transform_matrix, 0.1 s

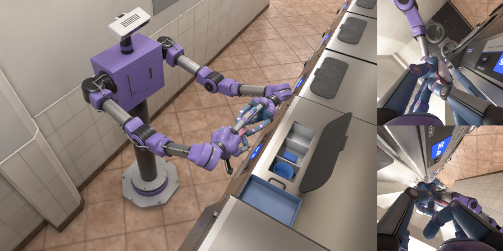R 754 -29 1326, -3 91 -41, -99 3 13, 36, tips 0 -20 176, -26 0 113, 3 36 186, -139 0 161. L 749 19 1330, -13 -98 -16, -3 17 -99, 0, tips 0 -26 162, 24 0 182, -1 -35 190, -34 -4 190. Camera 1054 -734 2217, -42 51 -75, 76 65 1
right matrix: -0.132 -0.991 -0.029 0.754 -0.406 0.027 0.913 -0.029 -0.904 0.132 -0.406 1.326; gripper: 0.036; thumb: 0.000 -0.020 0.176; index: -0.026 0.000 0.113; middle: 0.003 0.036 0.186; ring: -0.139 0.000 0.161
left matrix: -0.991 -0.032 -0.127 0.749 0.119 0.169 -0.978 0.019 0.053 -0.985 -0.163 1.330; gripper: 0.000; thumb: 0.000 -0.026 0.162; index: 0.024 0.000 0.182; middle: -0.001 -0.035 0.190; ring: -0.034 -0.004 0.190

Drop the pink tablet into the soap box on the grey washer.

right matrix: -0.132 -0.991 -0.028 0.754 -0.405 0.028 0.914 -0.029 -0.905 0.132 -0.405 1.326; gripper: 0.021; thumb: 0.000 -0.020 0.173; middle: 0.002 0.029 0.183; ring: -0.140 0.000 0.160
left matrix: -0.991 -0.033 -0.127 0.749 0.120 0.169 -0.978 0.019 0.053 -0.985 -0.163 1.330; thumb: 0.000 -0.029 0.159; index: 0.016 0.000 0.180; middle: -0.001 -0.032 0.190; ring: -0.032 -0.004 0.190
